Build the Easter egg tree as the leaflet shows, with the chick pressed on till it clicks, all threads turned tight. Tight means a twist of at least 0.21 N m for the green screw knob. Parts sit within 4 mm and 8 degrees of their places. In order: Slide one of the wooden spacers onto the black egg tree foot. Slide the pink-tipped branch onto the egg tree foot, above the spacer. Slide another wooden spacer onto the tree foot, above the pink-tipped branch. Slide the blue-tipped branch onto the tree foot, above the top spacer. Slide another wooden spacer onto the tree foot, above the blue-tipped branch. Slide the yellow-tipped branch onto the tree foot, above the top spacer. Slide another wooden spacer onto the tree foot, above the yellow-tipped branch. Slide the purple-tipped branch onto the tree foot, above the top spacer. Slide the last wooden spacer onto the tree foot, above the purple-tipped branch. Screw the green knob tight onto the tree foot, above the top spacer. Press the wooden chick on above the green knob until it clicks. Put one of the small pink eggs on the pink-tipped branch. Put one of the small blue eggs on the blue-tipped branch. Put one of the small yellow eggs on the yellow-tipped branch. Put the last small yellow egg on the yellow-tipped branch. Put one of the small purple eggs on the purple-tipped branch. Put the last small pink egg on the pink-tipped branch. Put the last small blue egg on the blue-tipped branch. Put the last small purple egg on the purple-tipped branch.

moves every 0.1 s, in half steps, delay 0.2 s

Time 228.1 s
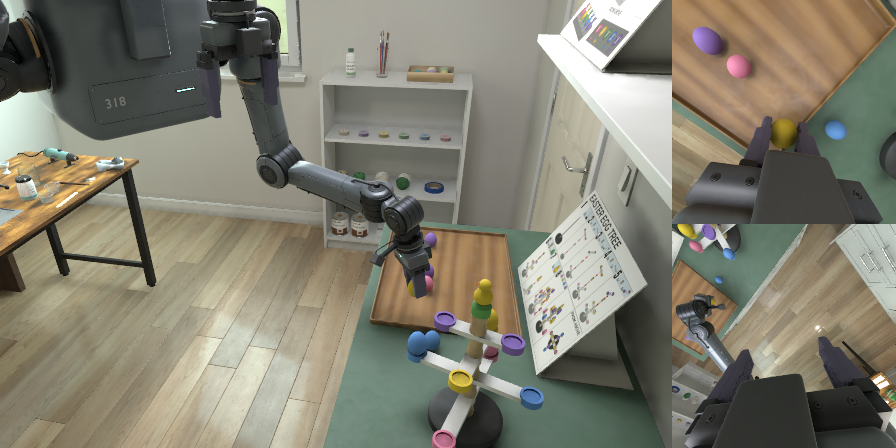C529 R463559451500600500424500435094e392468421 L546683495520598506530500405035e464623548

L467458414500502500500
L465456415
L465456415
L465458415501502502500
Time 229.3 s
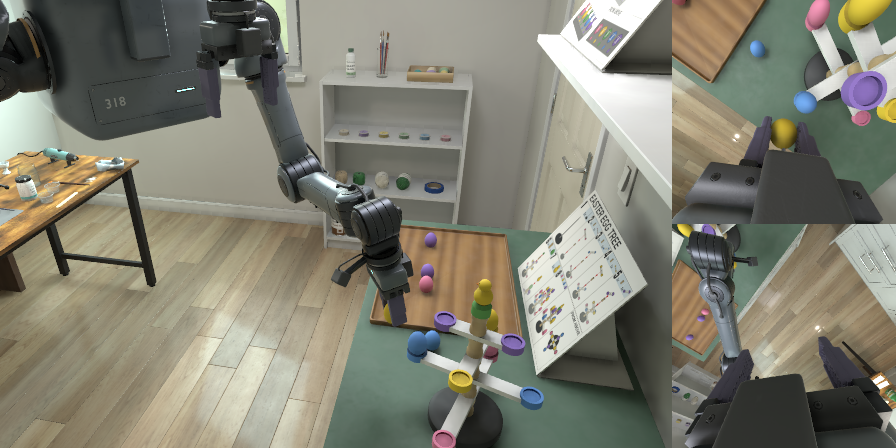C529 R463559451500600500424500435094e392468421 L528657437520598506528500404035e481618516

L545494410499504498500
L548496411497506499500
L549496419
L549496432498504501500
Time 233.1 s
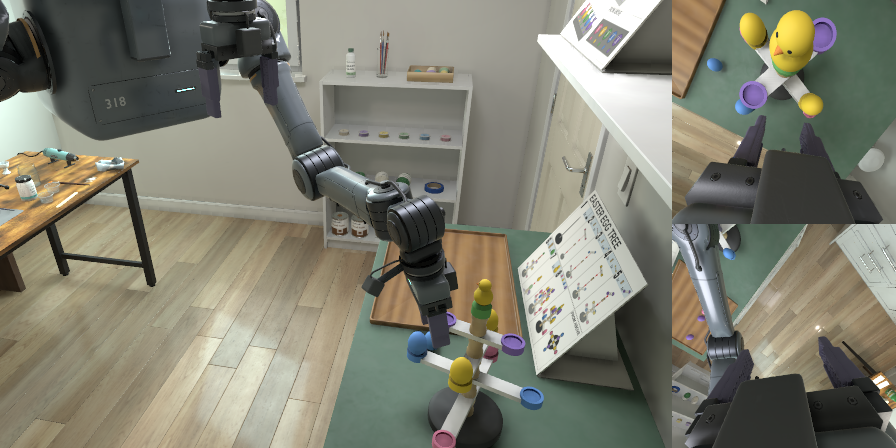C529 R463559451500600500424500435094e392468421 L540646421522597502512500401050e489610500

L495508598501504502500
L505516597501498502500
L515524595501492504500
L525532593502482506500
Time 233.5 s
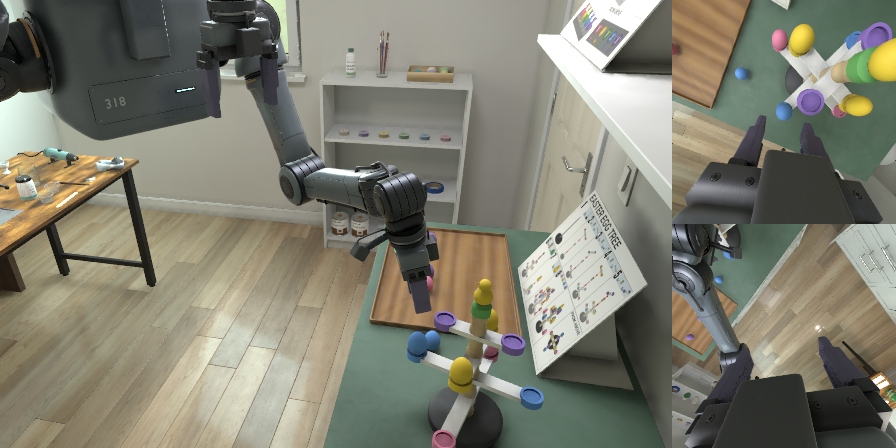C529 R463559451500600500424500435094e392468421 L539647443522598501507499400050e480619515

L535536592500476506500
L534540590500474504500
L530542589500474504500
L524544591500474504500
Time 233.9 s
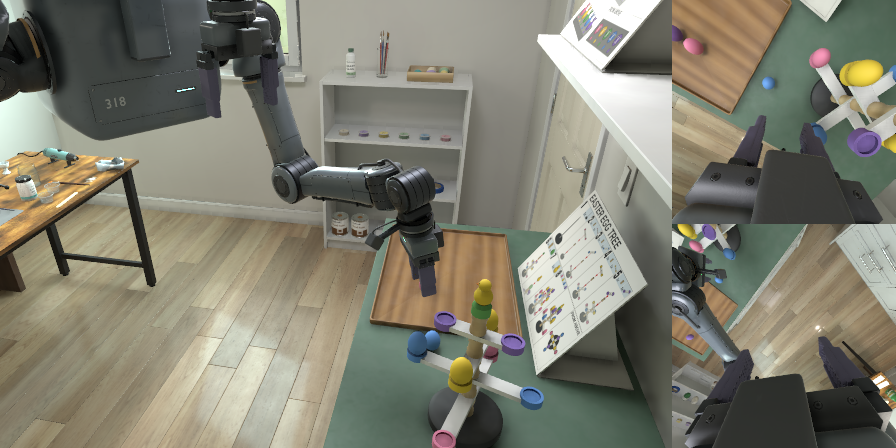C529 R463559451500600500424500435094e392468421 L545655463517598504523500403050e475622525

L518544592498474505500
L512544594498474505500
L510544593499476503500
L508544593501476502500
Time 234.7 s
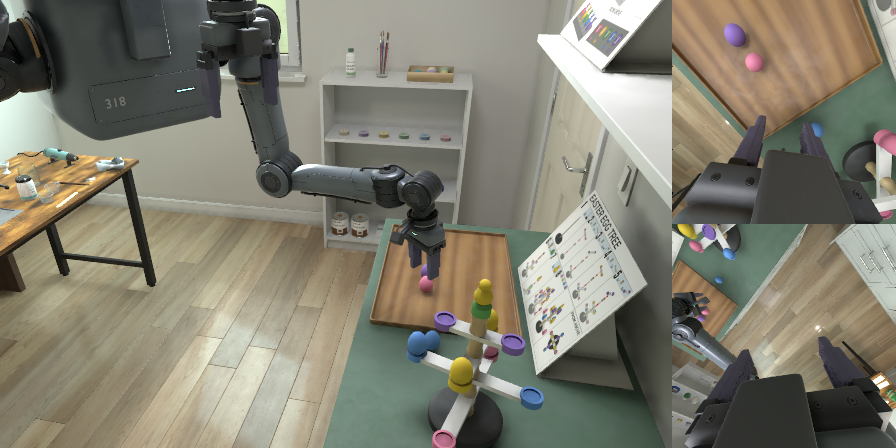C529 R463559451500600500424500435094e392468421 L552674505510599507557500418050e464624539

L522536597504482494500
L523534590504482494500
L520532580505484496500
L516524565505488496500
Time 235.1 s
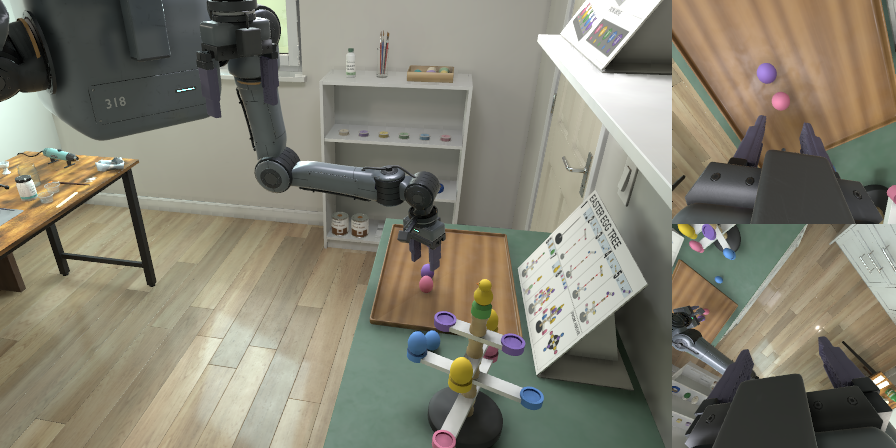C529 R463559451500600500424500435094e392468421 L557683526512599511568500427050e463624545

L511518551503490497500
L508512533503494497500
L505508519501496497500
hold
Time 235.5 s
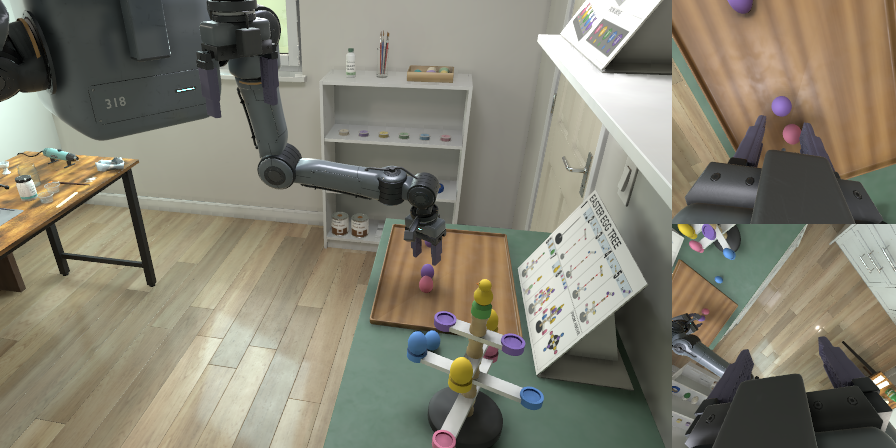C529 R463559451500600500424500435094e392468421 L560687538514598515574500432050e464623549

L501500502
hold
L500500500
L500502500
L501510502
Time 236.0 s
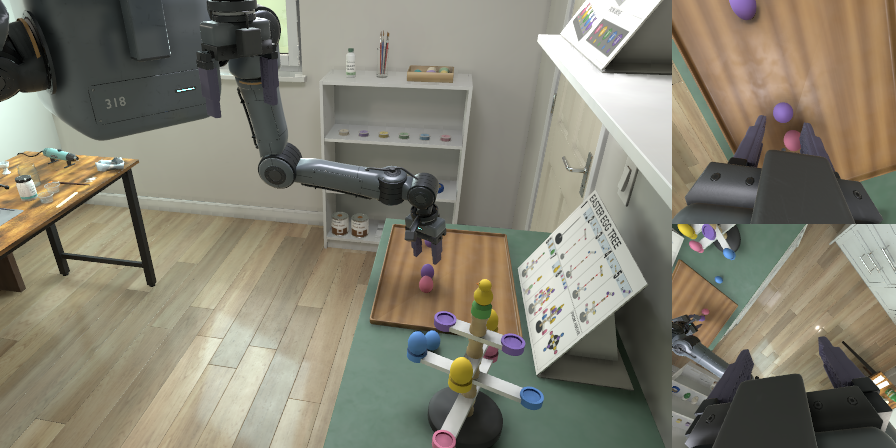C529 R463559451500600500424500435094e392468421 L560687539514598515574499433050e464623549

L504522505
L507538506e514496510
L507548508e519496510
L505548509
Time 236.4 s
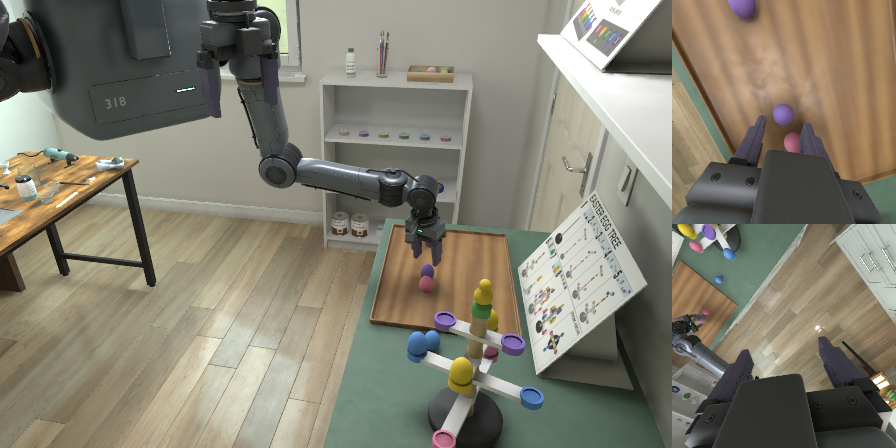C529 R463559451500600500424500435094e392468421 L560690540514598515574500433050e465623549

L504544505500500500500
L503530503
L501518504
hold
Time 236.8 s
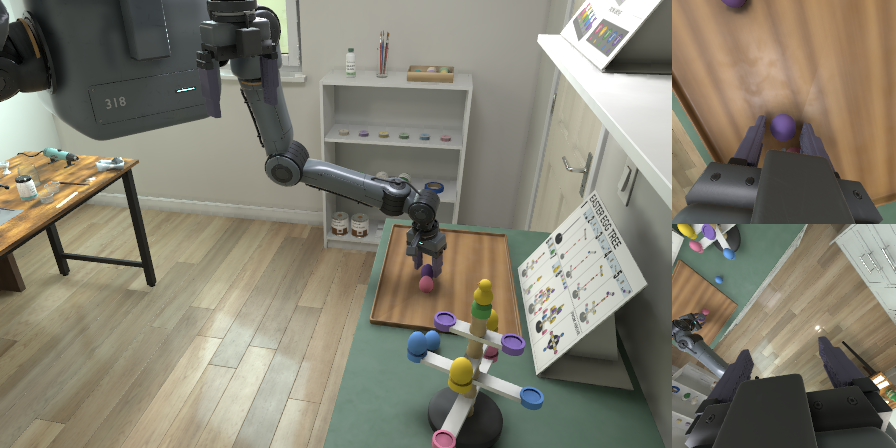C529 R463559451500600500424500435094e392468421 L562701541514598516575500433050e469622550

hold
L502500499500500500471
hold
hold
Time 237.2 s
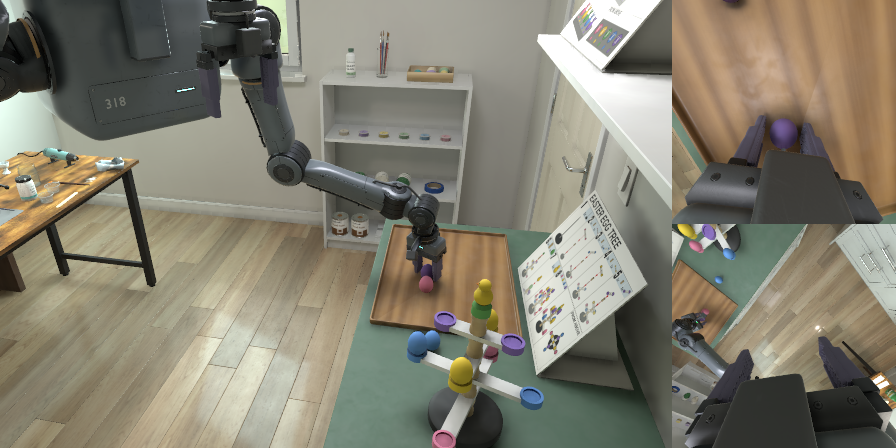C529 R463559451500600500424500435094e392468421 L562703542514598515574500433050e470622550

hold
hold
hold
hold
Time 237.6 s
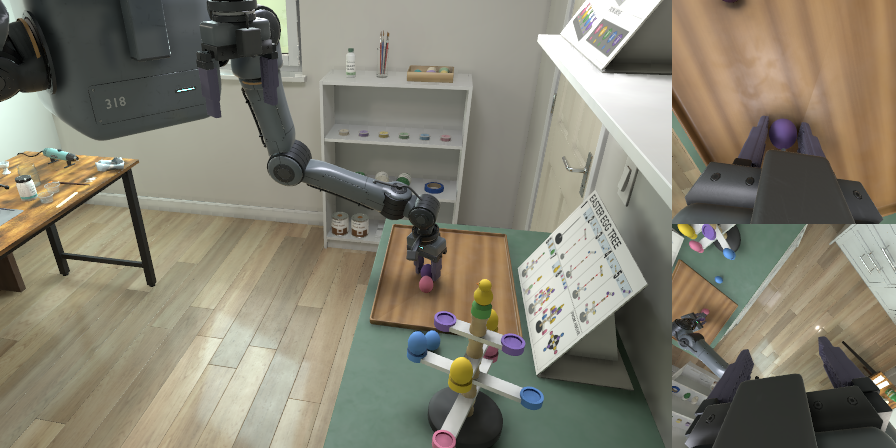C529 R463559451500600500424500435094e392468421 L562703542514598515574500433036e470622550

hold
L500490500
L499478498
L498460494500502500500
L498446488500504500500
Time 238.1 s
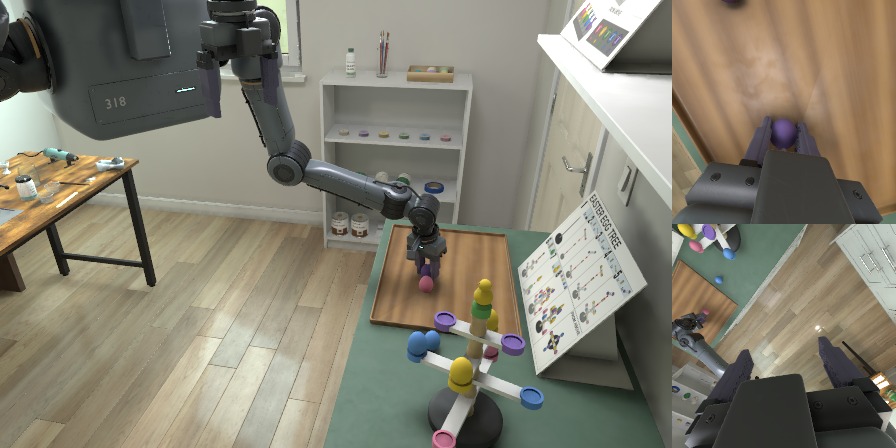C529 R463559451500600500424500435094e392468421 L562701542514598515574500433035e469622550

L494442468500510500500
L489446444501516502500
L485452422501522502500
L485456409500528500500
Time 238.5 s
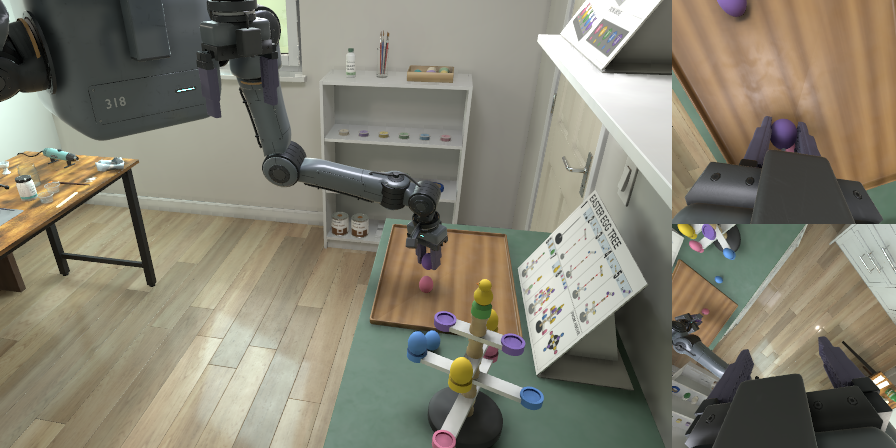C529 R463559451500600500424500435094e392468421 L561690536515598515570500429035e466623549

L485456403500530500500
L484456401500528500500
L484456401500528500500
L483458404498528501500
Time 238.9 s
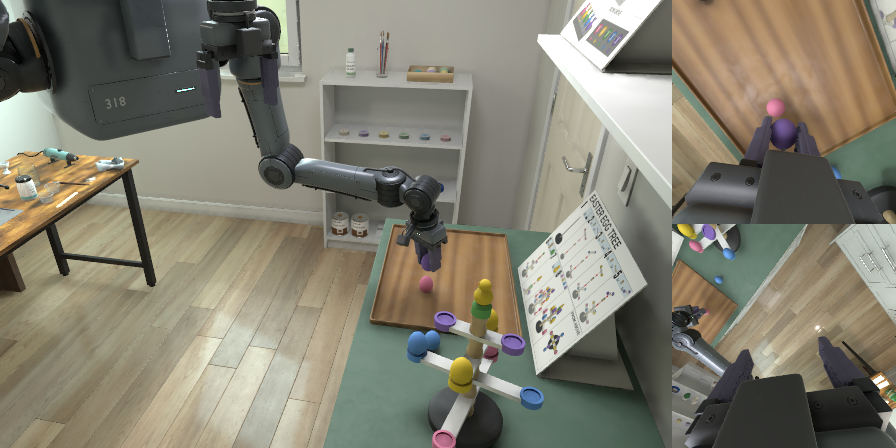C529 R463559451500600500424500435094e392468421 L557679516518598512554500416035e466623546

L485456403498528501500
L484458401501530502500
L484456401500530500500
L484456401500528500500
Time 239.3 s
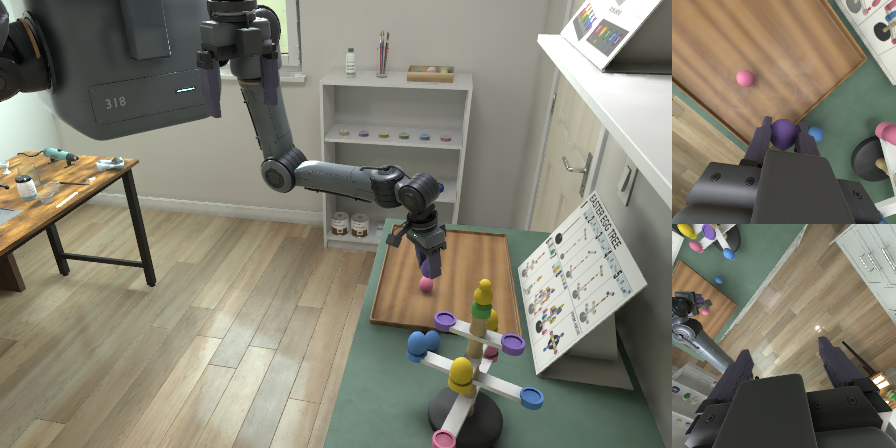C529 R463559451500600500424500435094e392468421 L554670494520598507534500406035e469623540

L482458402500528500500
L485456403498528501500
L483456404499530503500
L482456402500530500500
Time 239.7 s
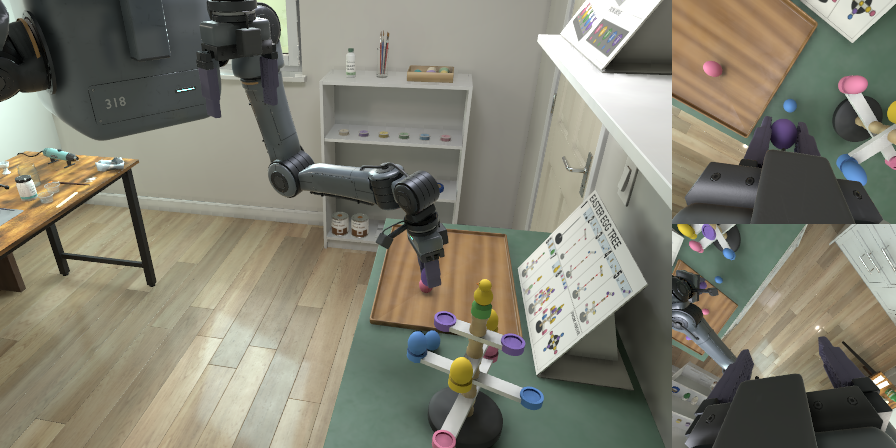C529 R463559451500600500424500435094e392468421 L550660472521598503513500401035e474622530

L482456402500528500500
L483458404500528500500
L486460407498528501500
L491466416500524500500
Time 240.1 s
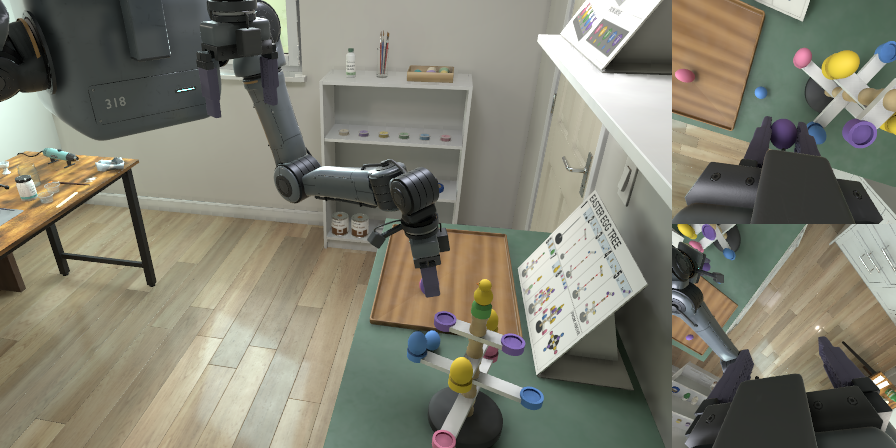C529 R463559451500600500424500435094e392468421 L546650451521598498490500400035e479619516

L502476431500518500500
L512486446498514501500
L519498465498508501500
L523506481500504500500
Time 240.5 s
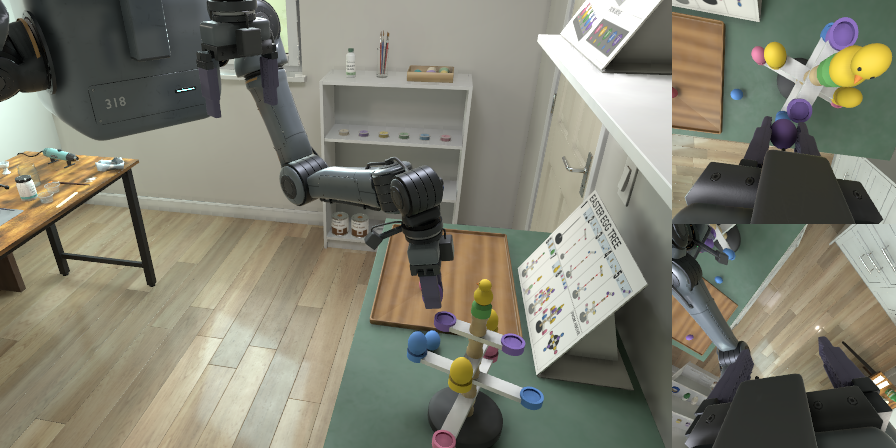C529 R463559451500600500424500435094e392468421 L545644433520598495474500404035e484614505

L518508491
L511504496
L506502498
hold
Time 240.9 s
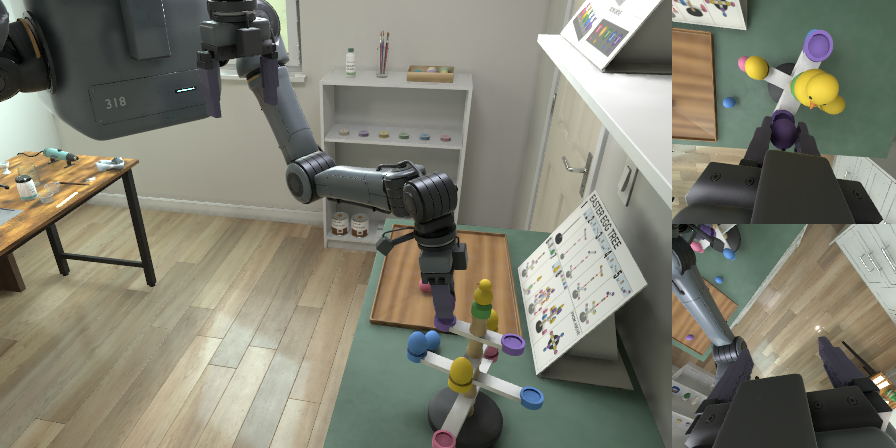C529 R463559451500600500424500435094e392468421 L549645429520598494471500404035e487612503

hold
hold
L501502502
L501504502
L501508502
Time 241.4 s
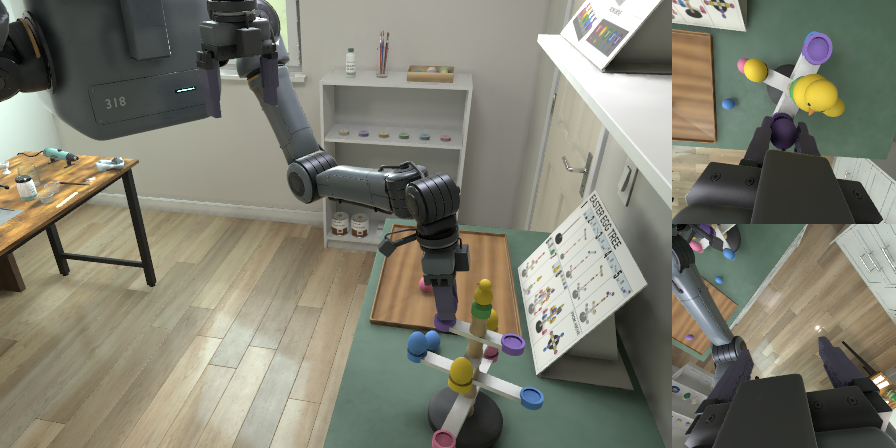C529 R463559451500600500424500435094e392468421 L549645429520598494471500404035e487612503

L501512502
L501512502
L498508501500500500510
L497504499500500500508
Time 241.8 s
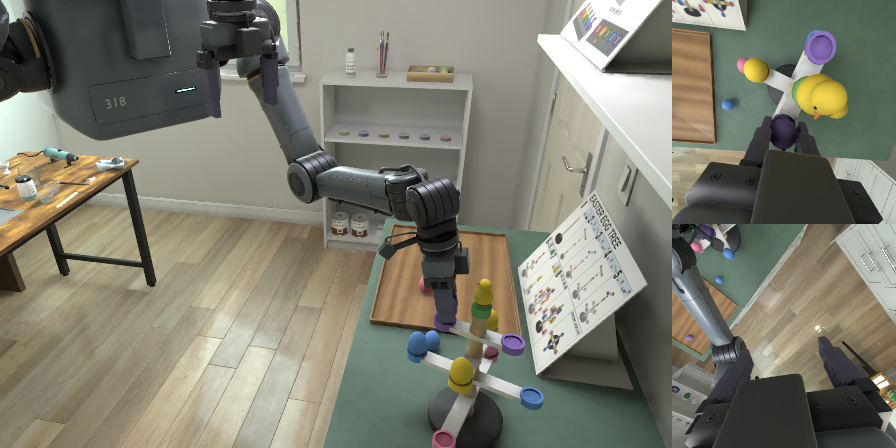C529 R463559451500600500424500435094e392468421 L550647429520598494471500404035e487612504

hold
hold
hold
hold
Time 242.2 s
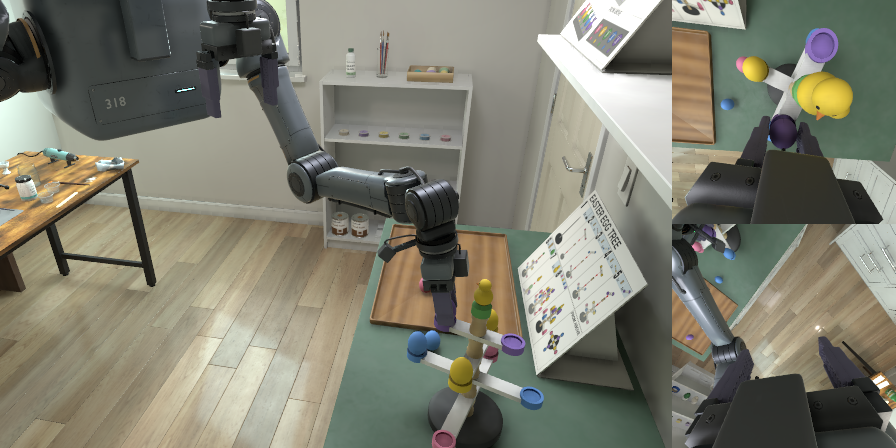C529 R463559451500600500424500435094e392468421 L549648429520598494471500404043e487612504

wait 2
L498492501
L496480501
L491464505499500498500
L483452513499500496507
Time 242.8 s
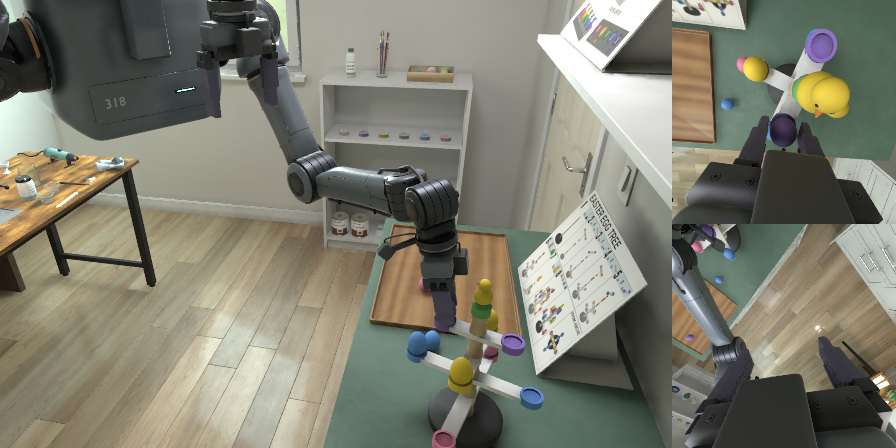C529 R463559451500600500424500435094e392468421 L549646429520598494471500404043e487612504

L471452526497500493500e473516513
L460458541497500486500
L448464554495500482500
L442468563494500479500
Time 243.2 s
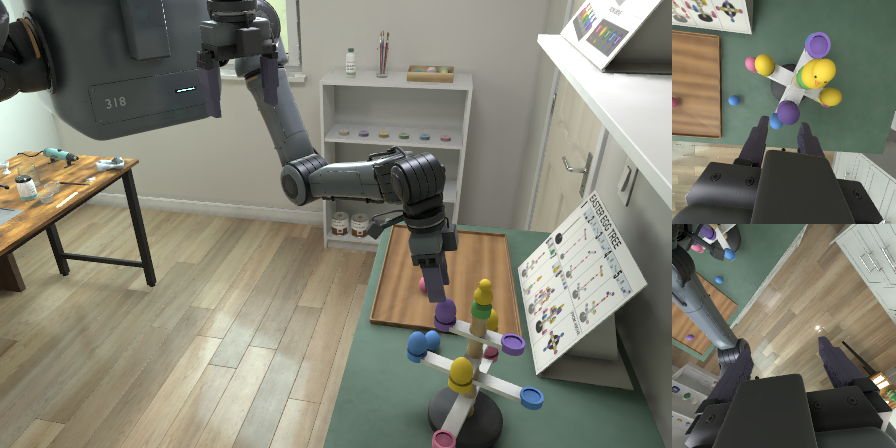C529 R463559451500600500424500435094e392468421 L543635435526596492471500404050e481616508

L443472564494500479500
L447476559495500481500
L456480547496500484500
L467486536498500488500e493504554
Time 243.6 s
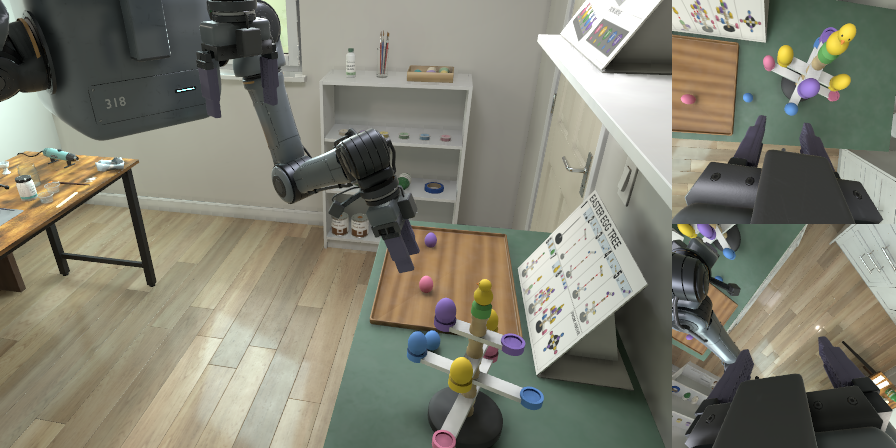C529 R463559451500600500424500435094e392468421 L531628449541590487471500404050e475622527

L479490523497500493500
L486494514498500494500
L494498507
hold
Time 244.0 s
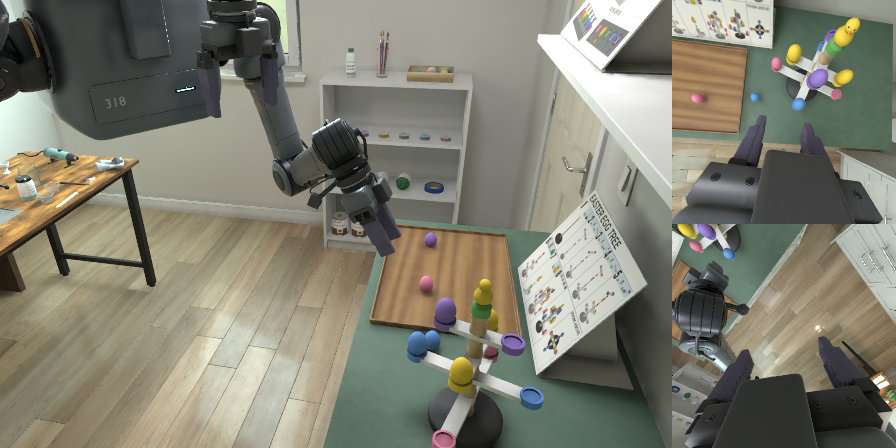C529 R463559451500600500424500435094e392468421 L525626454548587485471500404050e475622536

hold
B501501499
B507506491
B519514478
